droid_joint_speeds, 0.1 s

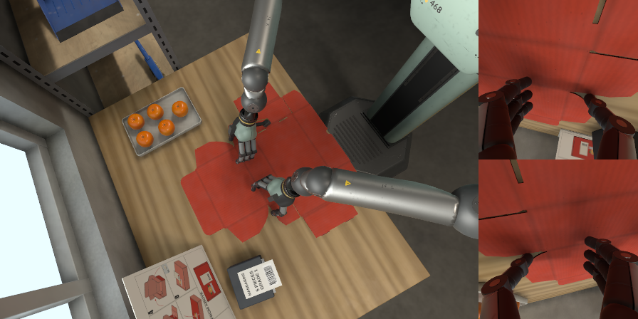R joints 88 23 -117 78 -41 -13 56, 698 -110 806, 43 14 -89, 0 99 16, 83, tips 0 -51 145, 23 50 146, 0 50 146, -23 50 146. L joints 82 25 -106 76 -46 -16 50, 698 102 807, 43 -15 -89, 1 99 -16, 84, tips 0 52 145, 23 -50 147, 0 -50 147, -23 -50 147. Torso joints 723. Base. Camera 753 209 1716, -4 -29 -96, -87 48 -11

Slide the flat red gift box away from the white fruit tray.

[0.00, 0.01, 0.00, 0.03, -0.01, -0.02, 0.01, 0.35, 0.000, 0.000, 0.000, 0.000, 0.000, 0.000, 0.000, 0.000, 0.000, 0.000, 0.000, 0.000, 0.00, 0.01, 0.00, 0.03, -0.01, -0.02, 0.01, 0.34, 0.000, 0.000, 0.000, 0.000, 0.000, 0.000, 0.000, 0.000, 0.000, 0.000, 0.000, 0.000, 0.000, 0.000, 0.000, 0.00]
